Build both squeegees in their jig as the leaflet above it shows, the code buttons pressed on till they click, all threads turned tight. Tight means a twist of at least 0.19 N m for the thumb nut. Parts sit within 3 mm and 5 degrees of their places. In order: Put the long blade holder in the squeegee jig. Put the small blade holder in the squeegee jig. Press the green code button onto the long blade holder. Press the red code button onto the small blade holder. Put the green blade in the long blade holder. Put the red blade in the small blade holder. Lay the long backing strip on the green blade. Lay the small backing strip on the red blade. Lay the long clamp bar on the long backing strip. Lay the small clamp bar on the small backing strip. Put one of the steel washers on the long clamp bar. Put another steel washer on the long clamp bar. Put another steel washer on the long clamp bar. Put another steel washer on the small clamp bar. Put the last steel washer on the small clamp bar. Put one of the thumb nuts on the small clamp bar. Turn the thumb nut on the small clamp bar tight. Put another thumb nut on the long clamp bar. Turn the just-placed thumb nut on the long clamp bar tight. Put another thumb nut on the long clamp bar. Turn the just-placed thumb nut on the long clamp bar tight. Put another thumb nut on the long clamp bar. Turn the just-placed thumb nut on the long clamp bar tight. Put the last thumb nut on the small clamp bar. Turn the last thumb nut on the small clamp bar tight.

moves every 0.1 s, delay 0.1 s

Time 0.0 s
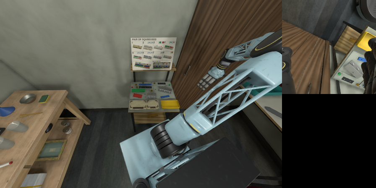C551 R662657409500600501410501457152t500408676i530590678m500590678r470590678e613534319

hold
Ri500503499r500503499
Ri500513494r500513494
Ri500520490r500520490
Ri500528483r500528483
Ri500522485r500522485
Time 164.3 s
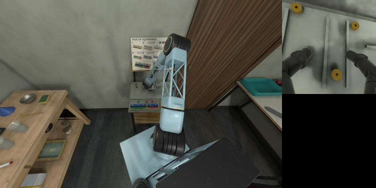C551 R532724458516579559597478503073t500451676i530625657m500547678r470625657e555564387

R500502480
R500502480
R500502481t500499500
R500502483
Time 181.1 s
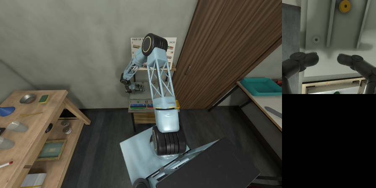C551 R483721438526595518594471517033t500468656i530625657m500525660r470625657e526564388

R496501506489467501500t500506501
R496502505489466502500
R496501506489466502500t500504500
R496502506490465502500t500504500
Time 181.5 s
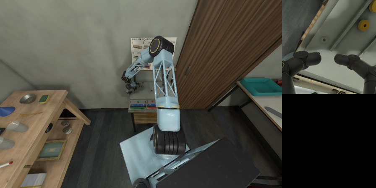C551 R481722440518598512575479562023t500473658i530625657m500520660r470625657e537570392

R496502506491465503500t500504500e531523509
R496501506492465504500t500501499i500499500m500497499e532525509
R497501506492465504500i500500499m500499500
R496502506493465505500t500501500i500501499m500501500
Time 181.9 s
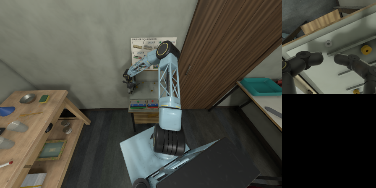C551 R479723442510599505535491593019t500477658i530624657m500519660r470625657e549579396

R496502506494465505500m500501500
R497502506495471505500
R498501504497479504500t500501500i500499501
R499501502498488502500
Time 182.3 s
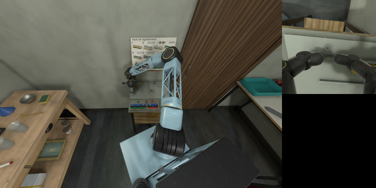C551 R477723445502600499488501599018t500478658i530625656m500519660r470625657e558589398

hold
R500500500
hold
hold
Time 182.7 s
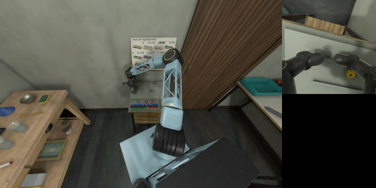C551 R477724445501600497478503597018t500478658i530625657m500519660r470625657e561591399

R501508498
R501517496
R501522496
R500519498
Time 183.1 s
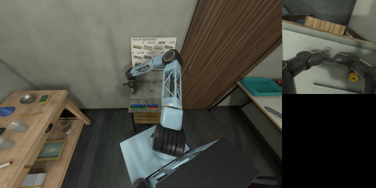C551 R477727445501600497478503598018t500478658i530625657m500519660r470625657e560593399

R500512499
R500505499
Rr500502498
Rt500501500r500500499
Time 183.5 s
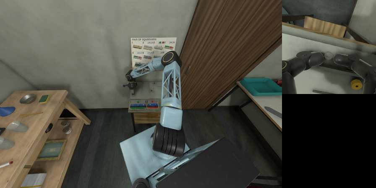C551 R477732444501600497478503598018t500478658i530625657m500519660r470625657e559596400

Rt500505500m500496501
Rr500499500
Rt500505500m500496501
Rt500504500m500495500r500501500
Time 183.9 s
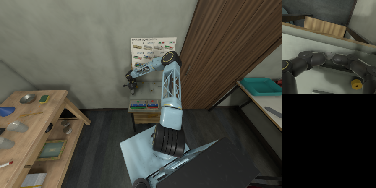C551 R477732444501600497478503598011t500482658i530625657m500516660r470624657e560596400

Rt500503500m500495500r500501500
Rt500500499m500498499r500499501
Rt500502498i500496504m500495497r500495504
Rt500504496i500493506m500491495r500493506
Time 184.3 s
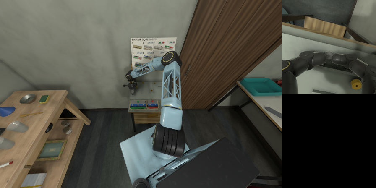C551 R477732444501600497478503598009t500483659i530625657m500515660r470624657e560596400

Rt500505496i500493506m500491495r500492506
Rt500506496i500492506m500490495
R500498500i500492506r500492506
R500494499i500492506r500492506
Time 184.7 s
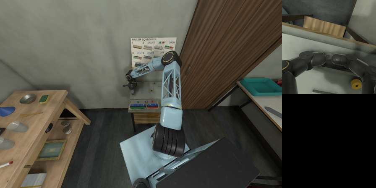C551 R477732444501600498478502598009t500482658i530617663m500515660r470621660e559596400

R500489500i500492505r500492506
R500486500i500492505r500492505
R500483501i500492505r500492505
R500482501i500492504r500492505
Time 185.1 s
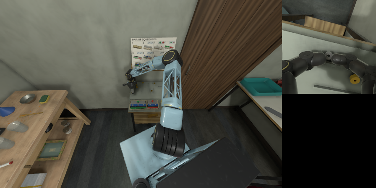C551 R477728444501600498478503598009t500482658i530606671m500515660r470611667e560593399

R500486501r500492504
R500494500i500496502r500493504
Ri500495502r500494504
R500500500
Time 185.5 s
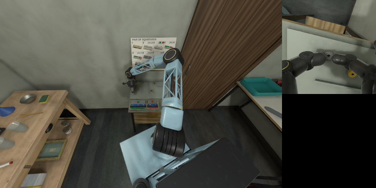C551 R477723444501600497478503598009t500482658i530599674m500515660r470602672e561590398

Rr500494503
R503500491
R508500480
R523499471
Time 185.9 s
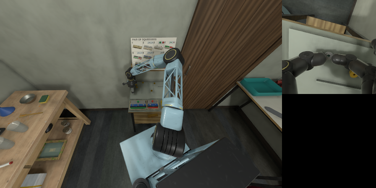C551 R478723441501600497478503598009t500482658i530595676m500515660r470596675e562590398

R539498468e530476484
R551497467
R553497466
R553498466
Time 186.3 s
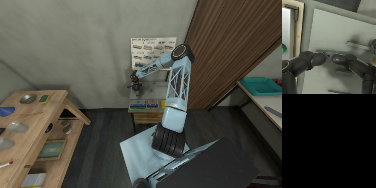C551 R494722429501600498478502598009t500482658i530595676m500515660r470596675e572581392

R554498467
R554498466499499500500
R554497466
R554497467
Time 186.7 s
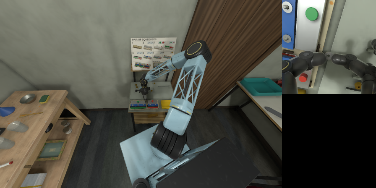C551 R516722415500600498477502597009t500482658i530595676m500515660r470596675e588572381

R554498467
R552498468
R550498469
R540498475
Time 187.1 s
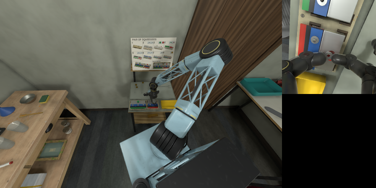C551 R538721402500600498477502597009t500482658i530595676m500515660r470596675e602564368

R529499482
R515500490
hold
hold
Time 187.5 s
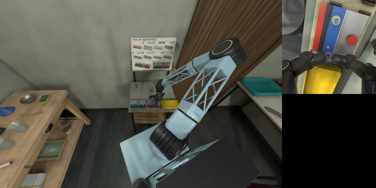C551 R549720395500600498477502597009t500482658i530595676m500515660r470596675e609560359

hold
hold
R494502499
R489505497
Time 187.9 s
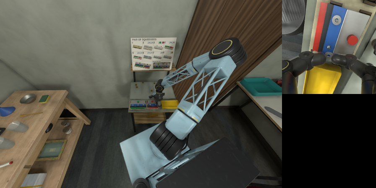C551 R548720395501600497477503597009t500482658i530595676m500515660r470596675e609560359

R491507498
R497506499
R501506500
R501506500
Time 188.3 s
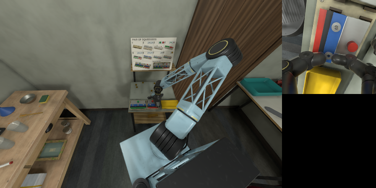C551 R545723394501600497477503597009t500482658i530595676m500515660r470596675e607562362

hold
hold
hold
R500502500
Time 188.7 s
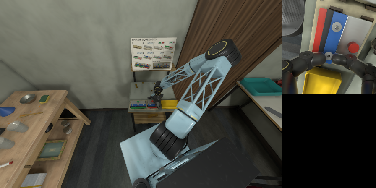C551 R546724394501600497477503597009t500482658i530595676m500515660r470596675e607563363

R500504500t500505498m500493497r500499501
Rt500502499m500497499r500499500
Rt500499500m500501500r500500499
Rr500501500
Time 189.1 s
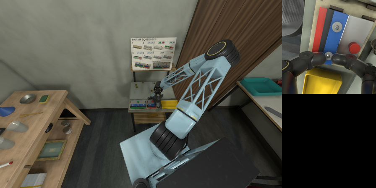C551 R546725394501600497477503597009t500482658i530595676m500515660r470594676e607564363

Rt500498500m500502500r500501500
Rt500497500i500510495m500504500r500510496
Rt500496500i500519489m500504500r500518489
Ri500520488r500520488
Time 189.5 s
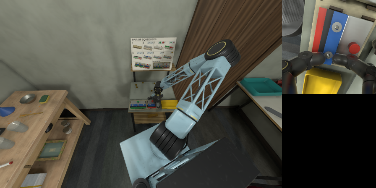C551 R546725394501600497477503597012t500481658i530597675m500517660r470598675e607564363

Ri500518488m500502500r500518488
Ri500511492r500512491
Ri500508494r500507494
Ri500505496
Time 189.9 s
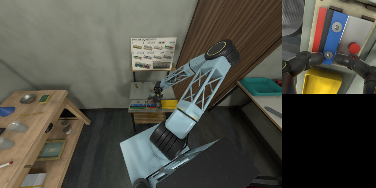C551 R546725394501600497477503597018t500478658i530620661m500520660r470622660e607564363

hold
Rr500503497
hold
R500499501
R499492504501500500500r500503497
R499485511t500498500m500502500
R497487527502500501500r500503497
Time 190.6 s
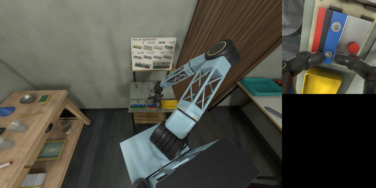C551 R546725395501600497477503597019t500478658i530625657m500520660r470619662e607563363

R495495544503499501500m500502500r500503497
R493501556504499501500r500503497
R493501559504500501500e498520516
R493500559505500501500r500505496e498522516
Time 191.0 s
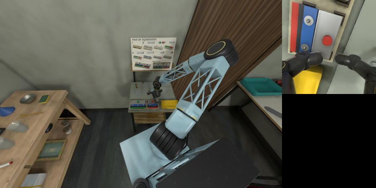C551 R544721411499600501476499597022t500476658i530625657m500522660r470616664e606565365

R494501560505499501500r500506495e495521517
R493501558505499501500e493519517
R493501553505500501500r500505496e493518516
R496500541505500500500r500505496
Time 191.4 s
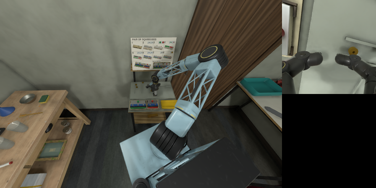C551 R541721432498600506476494597023t500476658i530625657m500522660r470618663e605574372

R497500528r500505496
R498500514r500503497
hold
hold
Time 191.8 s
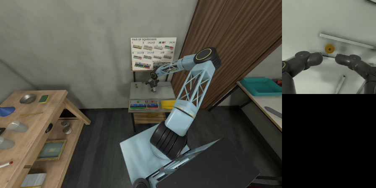C551 R539721448498599510476490596023t500476658i530625657m500522660r470623659e603579376

R500499500501500501500
hold
hold
R500510501
